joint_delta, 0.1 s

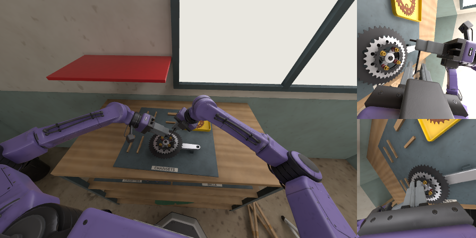R joints 73 16 112 94 -78 -86 -69, 500 115 143, 13 56 -82, -20 -79 -57, 4. L joints 90 81 87 123 -34 -54 35, 445 154 161, 16 -82 -55, -12 -57 81, 22. Torso joints 729. Base. Head 13 46. Camera 129 17 597, 68 15 -72, 22 -98 0

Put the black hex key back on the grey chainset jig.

R498501502502498502489496 L490470488500471546494500 B500500500 E500500
